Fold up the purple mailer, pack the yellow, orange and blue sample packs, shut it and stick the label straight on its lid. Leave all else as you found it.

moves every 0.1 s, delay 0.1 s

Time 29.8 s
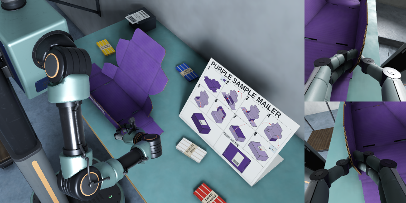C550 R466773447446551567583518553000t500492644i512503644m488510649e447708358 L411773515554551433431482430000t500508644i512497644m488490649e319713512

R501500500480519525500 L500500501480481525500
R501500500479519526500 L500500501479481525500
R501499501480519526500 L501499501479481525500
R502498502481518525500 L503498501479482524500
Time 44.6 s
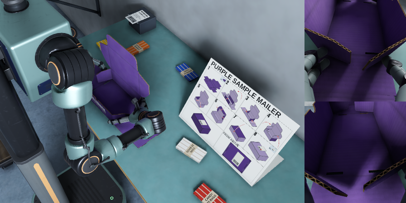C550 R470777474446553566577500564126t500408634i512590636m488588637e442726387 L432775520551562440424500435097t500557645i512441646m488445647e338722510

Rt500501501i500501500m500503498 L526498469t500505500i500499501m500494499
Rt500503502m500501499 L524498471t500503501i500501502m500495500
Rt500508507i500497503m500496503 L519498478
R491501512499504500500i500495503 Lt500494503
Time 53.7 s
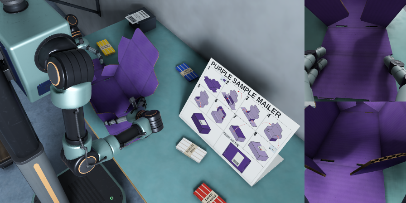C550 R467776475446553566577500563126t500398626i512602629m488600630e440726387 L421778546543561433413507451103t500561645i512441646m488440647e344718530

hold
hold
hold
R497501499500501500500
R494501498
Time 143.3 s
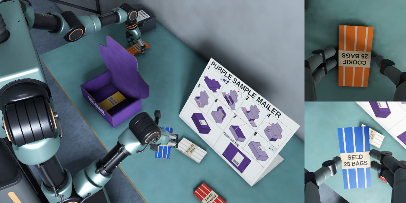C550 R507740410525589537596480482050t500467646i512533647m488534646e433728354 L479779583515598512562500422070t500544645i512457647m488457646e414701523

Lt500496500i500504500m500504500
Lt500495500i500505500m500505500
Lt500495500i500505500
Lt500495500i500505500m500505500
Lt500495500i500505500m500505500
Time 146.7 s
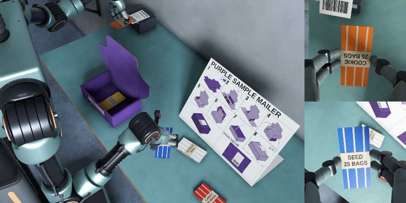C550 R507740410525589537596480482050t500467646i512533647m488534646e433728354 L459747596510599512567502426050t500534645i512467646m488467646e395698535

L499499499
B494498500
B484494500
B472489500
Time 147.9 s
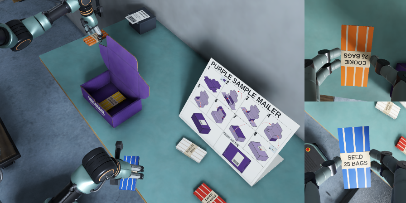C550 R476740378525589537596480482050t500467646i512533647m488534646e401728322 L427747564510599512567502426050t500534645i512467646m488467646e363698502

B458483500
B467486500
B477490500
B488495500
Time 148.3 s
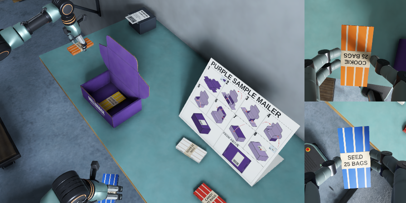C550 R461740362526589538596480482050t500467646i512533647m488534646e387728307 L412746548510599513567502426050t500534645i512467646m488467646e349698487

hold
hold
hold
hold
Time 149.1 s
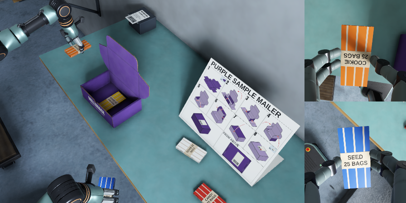C550 R459740361525589537596480482050t500467646i512533647m488534646e385728304 L410747546510599512567502426050t500534645i512467646m488467646e346698485

hold
L503500484502500497500
L507501466504500493500t500495500m500505499
L513502452504500491500
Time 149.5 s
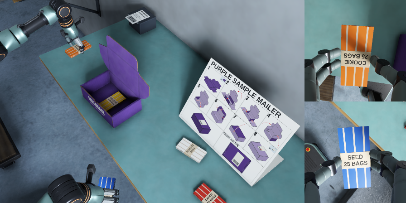C550 R460740361525589537596480483050t500467646i512533647m488534646e385728304 L411747544512598513567502426050t500534645i512467646m488467646e344699484

L520501446501501491500
L528499445498502494500
L535497447497501497500
L539497452497500500500
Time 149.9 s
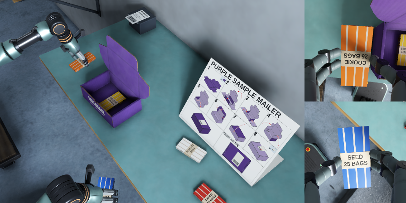C550 R459740360525589537596480483050t500467646i512533647m488534646e385728304 L420748521524596515566496425049t500534645i512467646m488468646e338709476

L542497454498501503500
L545499456499501505500
L546501459500500506500
L540502466500500505500
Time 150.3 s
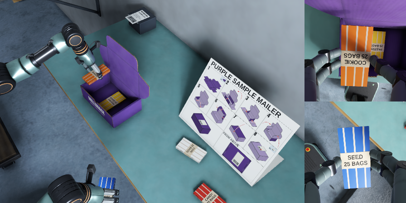C550 R460740361525589537596480483050t500467646i512533647m488534646e385728305 L439748502520597512566496425049t500534645i512468646m488468646e359714460

L531501475500500504500
L516500488
L504499497
hold
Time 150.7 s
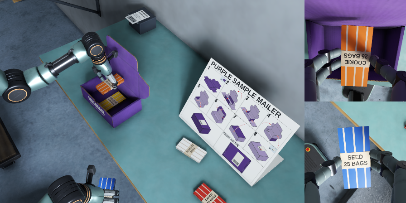C550 R460740360525589538596480482050t500467646i512533647m488534646e385728304 L453749491514598513566500425049t500534645i512468646m488468646e375710450

hold
hold
hold
L499500500
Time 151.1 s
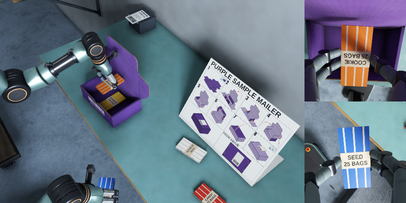C550 R459740361525589537596480483050t500467646i512533647m488534646e385728304 L453749491514598512566500425049t500534645i512468646m488468646e374711450

L499500501
hold
hold
hold
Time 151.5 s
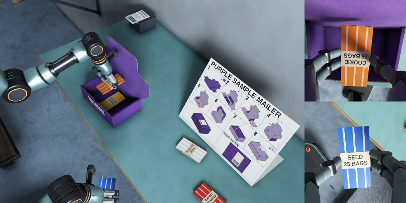C550 R459740360525589537596480482050t500467646i512533647m488534646e385728304 L453749491514598512566500425049t500534645i512468646m488468646e374710450

L499514498
L499531498
L498541498
L498541499
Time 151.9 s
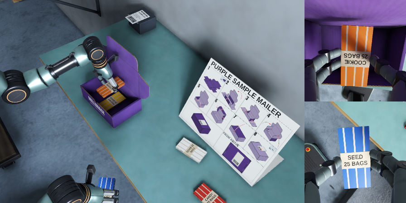C550 R459740360525589538596480482050t500467646i512533647m488534646e385728304 L453756491514598512566500425049t500534645i512468646m488468646e373711449

L498537499
L499528499
L500518499
L499511499
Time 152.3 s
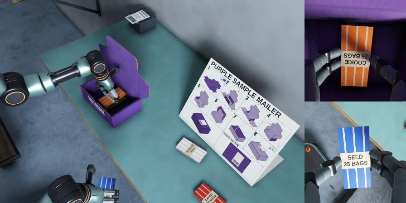C550 R459740361525589537596480483050t500467646i512533647m488534646e385728304 L452772491514598512566500425049t500534645i512468646m488468646e372713448

hold
hold
L499499500500501500500
hold
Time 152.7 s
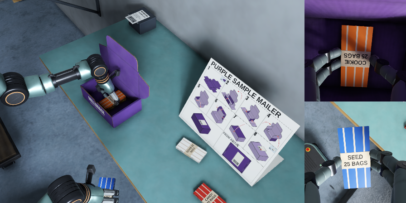C550 R459740360525589538596480482050t500467646i512533647m488534646e385728304 L452775491514598512566500425049t500534645i512468646m488468646e373713448

hold
Lt500496499i500502500m500503499
L499499499t500499500i500501500m500501500
Lt500501500i500499500m500499500
Lt500502500i500498500m500498500
Lt500503500i500496500m500497500
Lt500504500i500495500m500496500
Lt500505500i500495500m500495500
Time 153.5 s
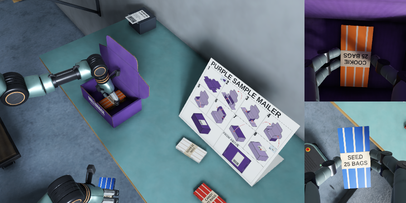C550 R459740360525589537596480483050t500467646i512533647m488534646e385728304 L452775491514598512565500424054t500536645i512465646m488466646e373713448

L499499500
hold
hold
L499497500
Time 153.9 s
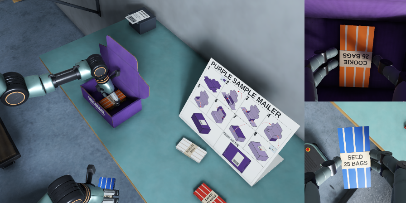C550 R459740360525589538596480482050t500467646i512533647m488534646e385728304 L452775491514598512565500424063t500541645i512461646m488461646e373713448

L499491500
L499482499
L499465499
L498451499500499499500
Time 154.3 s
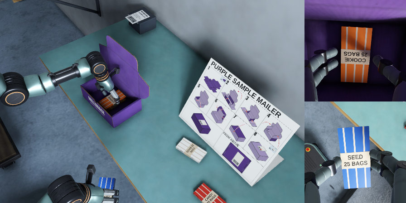C550 R459740361525589537596480483050t500467646i512533647m488534646e385728304 L452770491514598512565500424063t500541645i512461646m488461646e372713448

L493453496501496494500
L487466493502494491500
L489477492500500498500
L495487493498507507500
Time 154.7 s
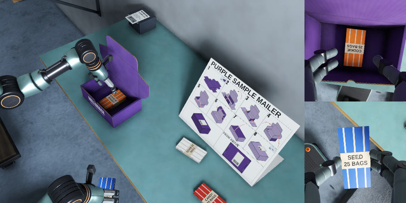C550 R459740360525589538596480483050t500467646i512533647m488534646e385728304 L449752489522596515569496428063t500541645i512461646m488461646e367716447

L500494495498506507500
hold
hold
hold
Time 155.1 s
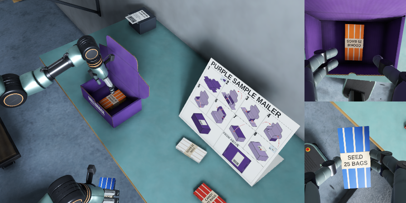C550 R460740361525589537596480483050t500467646i512533647m488534646e385728304 L449750487516598512564499423063t500541645i512461646m488461646e370714448

hold
hold
hold
L499499500
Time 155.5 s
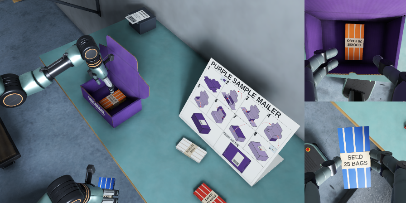C550 R459740360525589537596480483050t500467646i512533647m488534646e385728304 L449750487516598512564499423063t500541645i512461646m488461646e370714448

hold
hold
hold
B500503503
B500512512
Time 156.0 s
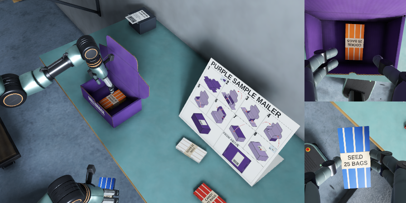C550 R459740360525589538596480483050t500467646i512533647m488534646e385728304 L449750487516598512564499423063t500541645i512461646m488461646e370714448

B500525525
L497501504499500500500 B499538539
B498549549
R495497506 B497556556
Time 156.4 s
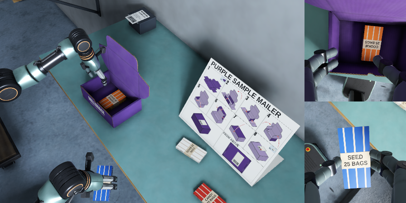C550 R456741376522589540598481489050t500467646i512533647m488534646e384728317 L436749502514598513569500428063t500541645i512461646m488461646e360714459

B496561562
B496562563
B496561563
B497556558
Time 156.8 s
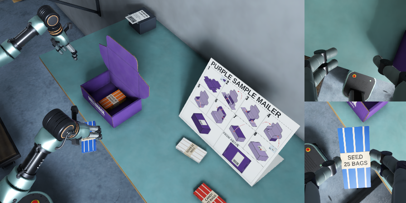C550 R437740422515589542598480507050t500467646i512533647m488534646e379728348 L395750542512598515581499442063t500541645i512461646m488461646e329714483

B497550552
B498541542
B499529531
B500516517
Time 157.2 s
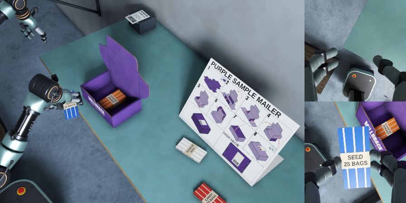C550 R415740456509589544595480523050t500467646i512533647m488534646e370728374 L355750568510598516589498455063t500541645i512461646m488461646e299714500

hold
hold
hold
hold
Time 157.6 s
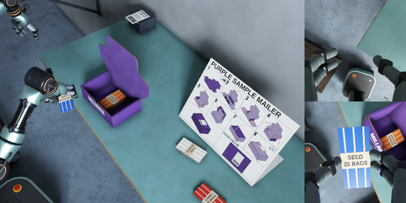C550 R412740461507589545595480525050t500467646i512533647m488534646e369728378 L348750571509598517591499458063t500541645i512461646m488461646e294714502

hold
hold
hold
hold
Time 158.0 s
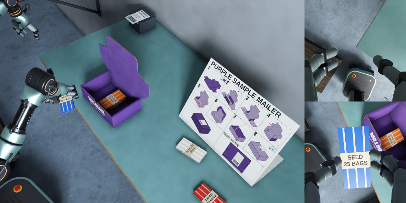C550 R411740461507589545595480525050t500467646i512533647m488534646e368728379 L348750571509598517591499458063t500541645i512461646m488461646e294714502

hold
R509501505499507502500
R518501514498515504500
R526502521497522505500
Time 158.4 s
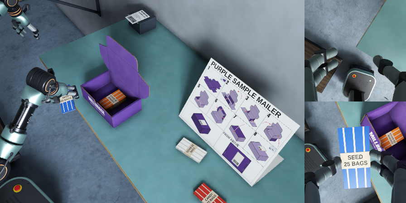C550 R413740462508590544596481521050t500467646i512533647m488534646e369728381 L348750571509598517591499458063t500541645i512461646m488461646e294714502

R531504525495527506500
R533504526495528506500
R535503526496528506500
R535503525496529506500
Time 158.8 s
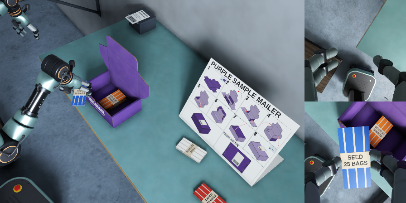C550 R427742473514593534599491486050t500467646i512533647m488534646e374726399 L348750572509598517591499458063t500541645i512461646m488461646e294714502

R535503525496529507500
R535503526496529507500
R534503524496527506500
R529503521496523505500
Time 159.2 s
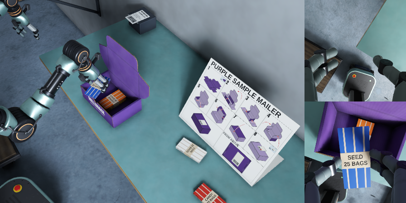C550 R443745484515597521584498445050t500467646i512533647m488534646e385718416 L348750571509598517591499458063t500541645i512461646m488461646e294714502

R521502515497518503500
R510500508499510501500
hold
R499499498
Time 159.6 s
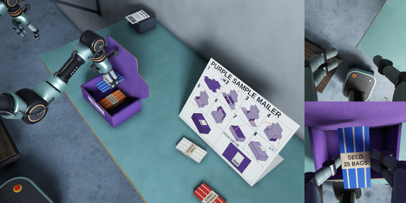C550 R452746491514598512566500425050t500467646i512533647m488534646e393709426 L348750571509598517591499458063t500541645i512461646m488461646e294714502

R499499498
hold
hold
R499499500
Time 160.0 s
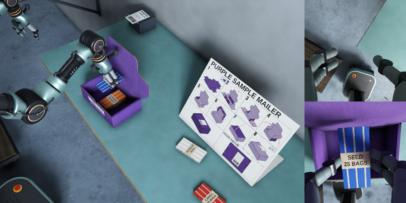C550 R452746491515598512566500425050t500467646i512533647m488534646e393709425 L348750571509598517591499458063t500541645i512461646m488461646e294714502

R498498500
hold
hold
hold
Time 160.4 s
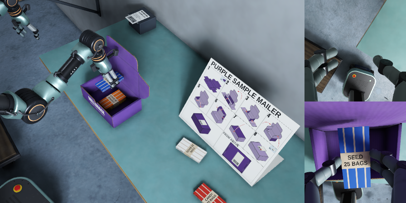C550 R452746491515598512566500425050t500467646i512533647m488534646e393709426 L348750571509598517591499458063t500541645i512461646m488461646e294714502

R500515498
R501531497
R501541497
R500542498
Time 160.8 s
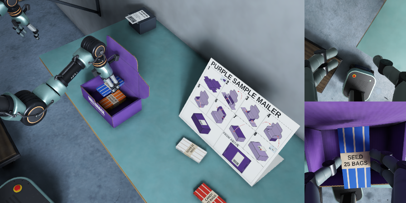C550 R453755491515598512566500425050t500467646i512533647m488534646e393710424 L348750571509598517591499458063t500541645i512461646m488461646e294714502

R499537498
R499529498
R499518499
R499510499
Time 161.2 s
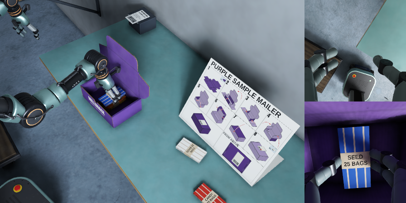C550 R453770491514598512566500425050t500467646i512533647m488534646e392712423 L348750571509598517591499458063t500541645i512461646m488461646e294714502

R499504499
hold
hold
hold
Rt500503499i500496499m500499500 L499497499t500496500i500504500m500504500
